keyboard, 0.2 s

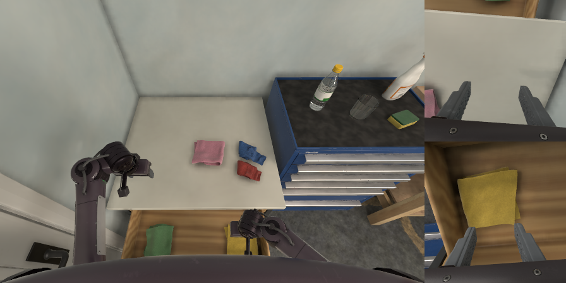R 120 848 160, 0 100 6, -100 0 1, 52. L -264 676 329, 0 98 21, -100 0 1, 66. Base. Head 0 54. Camera 1637, 0 81 58, 100 0 0

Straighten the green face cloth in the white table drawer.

R> a6 r25 w5 i1 L> d2 f20 s26 k2 x1
